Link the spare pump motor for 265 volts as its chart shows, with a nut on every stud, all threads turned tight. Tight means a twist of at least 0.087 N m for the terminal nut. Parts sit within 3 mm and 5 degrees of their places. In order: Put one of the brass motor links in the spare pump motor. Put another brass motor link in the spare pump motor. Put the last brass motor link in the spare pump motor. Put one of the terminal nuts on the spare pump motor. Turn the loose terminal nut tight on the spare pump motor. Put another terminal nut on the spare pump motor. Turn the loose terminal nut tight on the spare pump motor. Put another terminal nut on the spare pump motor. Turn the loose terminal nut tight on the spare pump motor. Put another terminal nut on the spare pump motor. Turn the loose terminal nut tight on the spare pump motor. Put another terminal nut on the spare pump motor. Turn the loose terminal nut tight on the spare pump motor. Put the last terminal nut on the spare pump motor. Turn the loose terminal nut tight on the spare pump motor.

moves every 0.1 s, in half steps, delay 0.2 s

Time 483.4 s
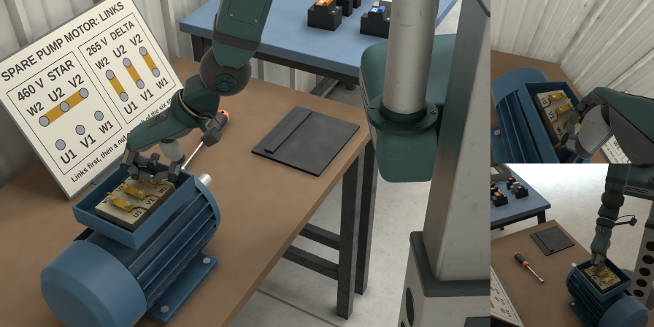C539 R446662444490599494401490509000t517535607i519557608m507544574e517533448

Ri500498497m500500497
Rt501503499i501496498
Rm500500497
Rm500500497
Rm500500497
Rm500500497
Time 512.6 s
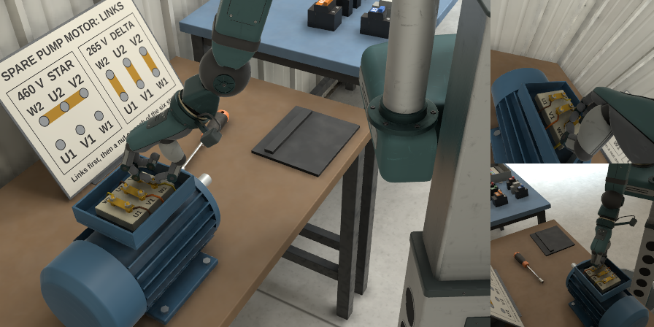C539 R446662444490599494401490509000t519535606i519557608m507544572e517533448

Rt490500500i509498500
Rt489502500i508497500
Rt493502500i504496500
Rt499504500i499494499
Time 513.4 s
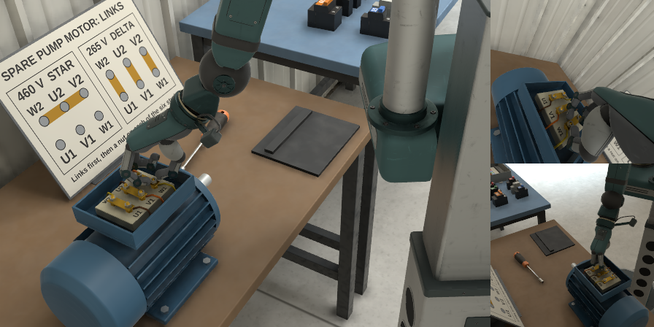C539 R446663444490599494401490509000t509537605i526554607m507544572e517533448

Rt506504498i497497498
R500502500t506504498i496497498
Rt506504497
Rt506504497i496497497
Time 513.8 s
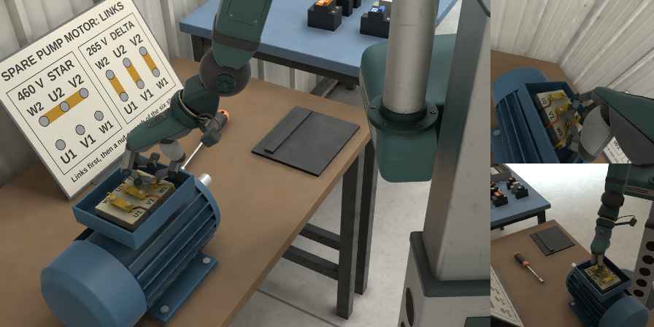C539 R446662444490599494401490509000t511536606i524554608m507544572e517533448

Rt506504497
hold
Rt504505498i500496498
Rt503499500i500502500
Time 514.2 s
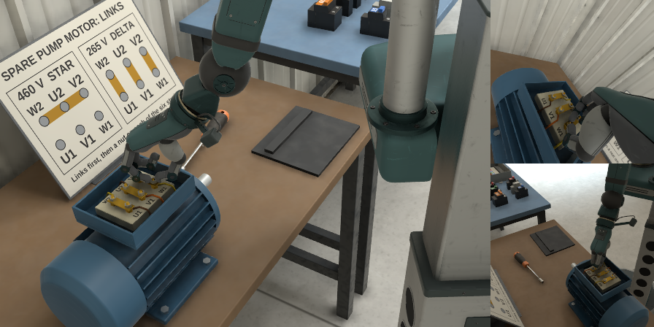C539 R446662444490599494401490509000t516535606i519556608m507544572e517533448

Rt502498499i499505500
hold
Rt496498500i503503500
Rt492500500i508499500
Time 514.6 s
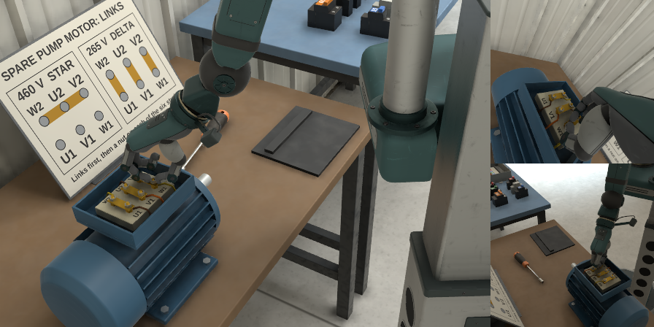C539 R446663444490599494401490509001t520535606i519557608m507544572e517533448

Rt489501501i510497500
Rt491503500i506496500
Rt497504500i502495499
Rt502506499i497493498
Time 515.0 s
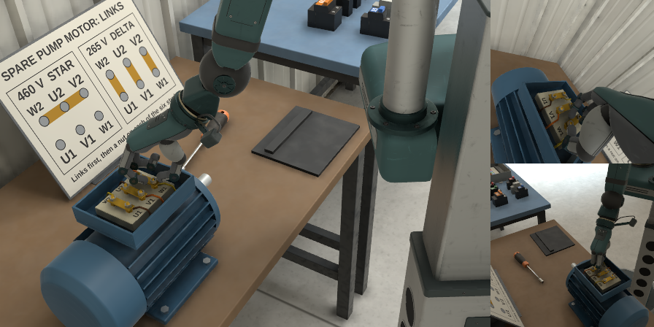C539 R446663444490599494401490509003t513534605i525559608m507544572e517533448

Rt505507499i496493498
Rt505504499
Ri497497499
Rt506503498
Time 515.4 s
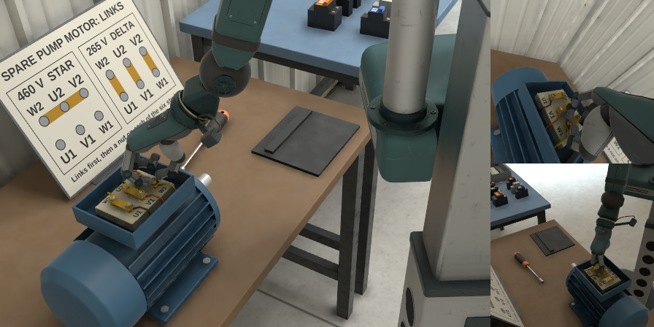C539 R446663444490599494401490509000t510537606i526553607m507544572e517533448

Ri496497498
Rt506504498i496497498
Rt506504497
Rt506504497i497497497
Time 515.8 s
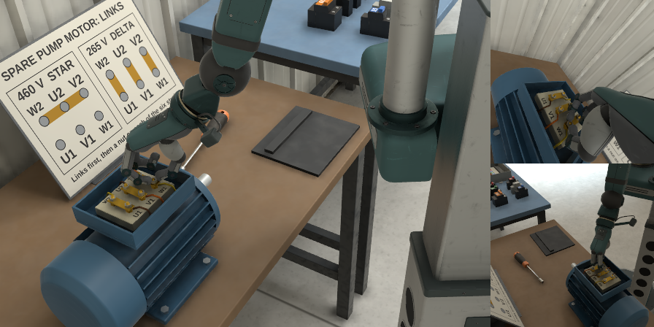C539 R446662444490599494401490509000t512536606i524554608m507544572e517533448

Rt506505497
Ri499496498
Rt503500500i499501500
Rt502498499i499504500
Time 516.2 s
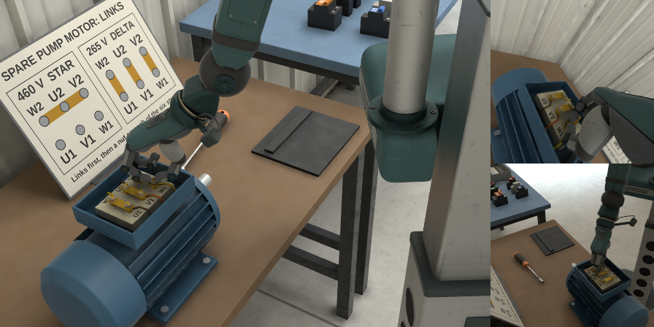C539 R446662444490599494401490509000t517535606i519556608m507544572e517533448

Ri499505500
Rt498498500i502504500
Rt493499500i506501500
Rt490501501i509498500
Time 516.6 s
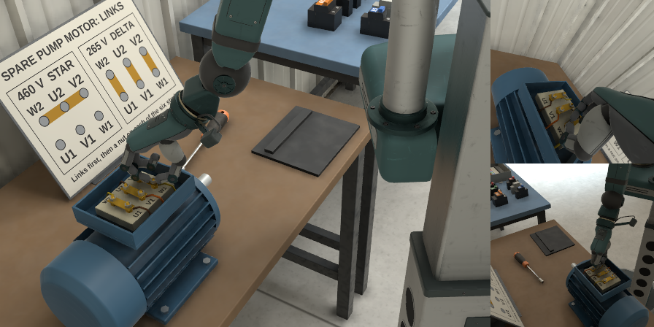C539 R446663444490599494401490509003t520534605i518559608m507544572e517533448

Rt490502500i508496500
Rt495503500i504495499
Rt500505499i499494499
Rt504507499i496493498
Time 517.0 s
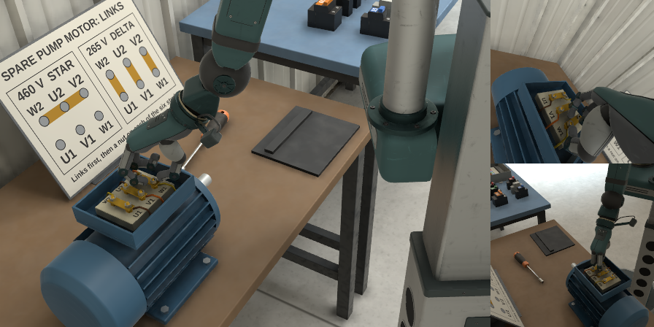C539 R446663444490599494401490509002t511534606i527559608m507544572e517533448

Rt505505499i496494498
Rt505504499
Ri497497498
Rt506503498i497497498
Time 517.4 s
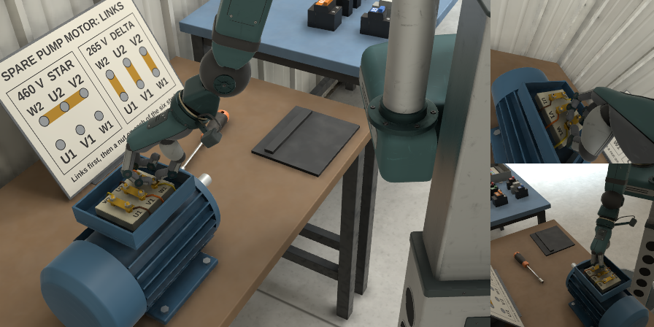C539 R446662444490599494401490509000t510537606i526553608m507544572e517533448

Rt506503498i496497498
Rt507504498i496497498
Rt506504497
Rt506505497i498497497
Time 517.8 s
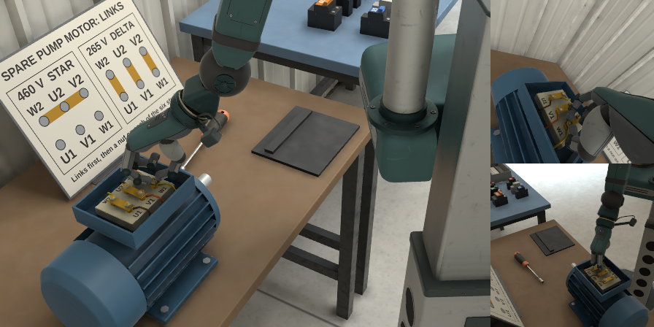C539 R446662444490599494401490509000t513536606i524554608m507544572e517533448

hold
Rt503500500i498500500
R500502500t503499500i499503500
Rt502497499i498505500
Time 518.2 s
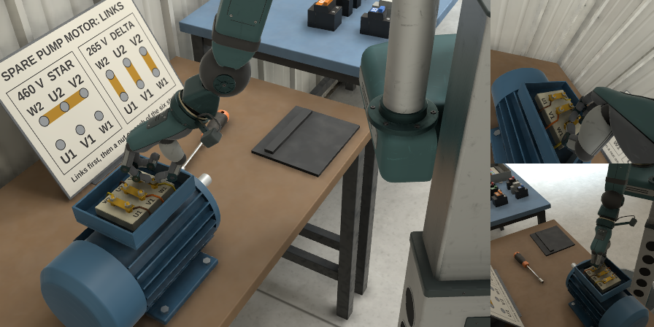C539 R446662444490599494401490509000t518535606i520556608m507544572e517533448

Rt500498500i500504500
Rt495498500i504502500
Rt490501500i508499500
Rt489502500i509497500
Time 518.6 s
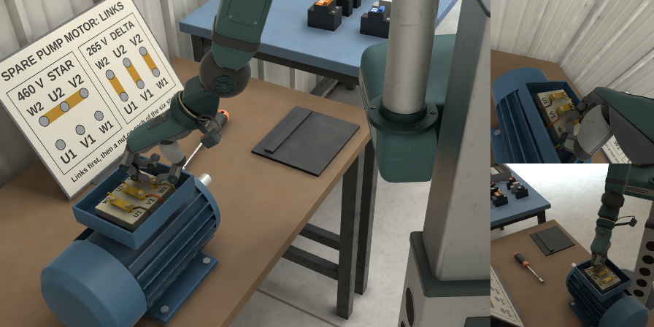C539 R446663444490599494401490509004t520533605i518560608m507544572e517533448

Rt493503500i506496500
Rt498504500i501494499
Rt503506499i497493498
Rt505506499i496493498
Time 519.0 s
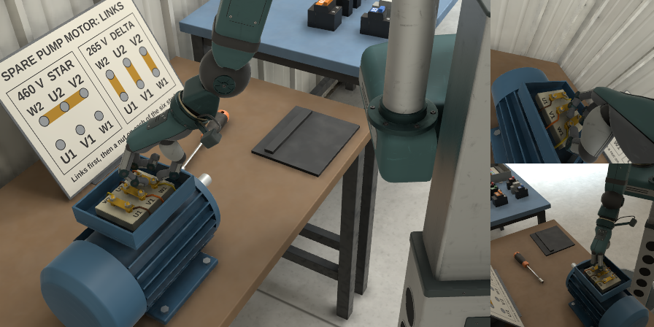C539 R446663444490599494401490509001t509535605i527558608m507544572e517533448

Rt505504499
Ri497497498
Rt505503498i496497498
Rt506503498i496498498
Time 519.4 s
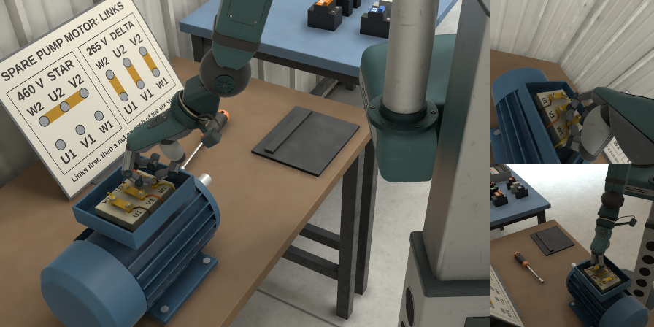C539 R446663444490599494401490509000t510537606i526553608m507544572e517533448

Rt507504497i496497497
Rt507504497i497497497
Ri497497497
Rt505505498i498496498
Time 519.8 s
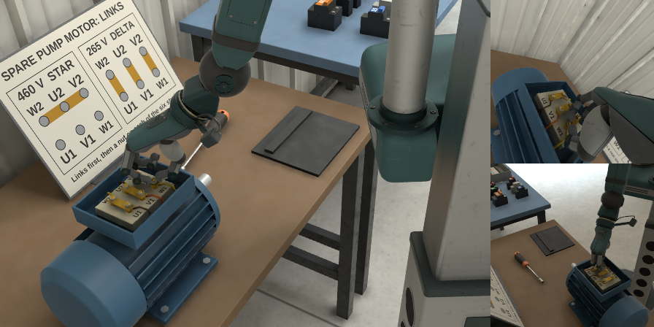C539 R445663444490599494401490509000t514536606i522555608m507544572e517533448

hold
Rt503499500i500501500
Rt503498499i500504500
R500502500t501498499i499505500
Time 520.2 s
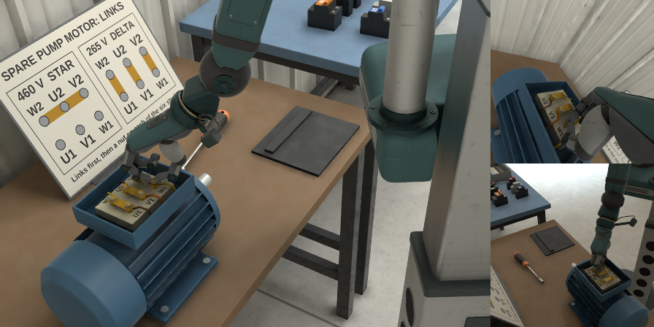C539 R446662444490599494401490509000t518535606i519556608m507544572e517533448

Rt497498500i502504500
Rt492500500i506500500
Rt489501500i509497499
Rt491502500i507496500
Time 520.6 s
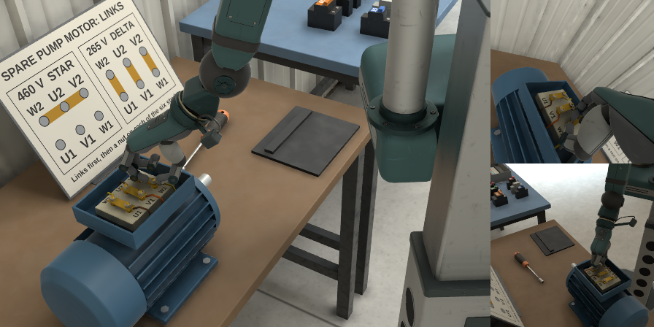C539 R446663444490599494401490509004t520533605i518560608m507544572e517534448

Rt496503500i503495499
Rt501505500i498494499
Rt504507499i496493498
Rt505505499
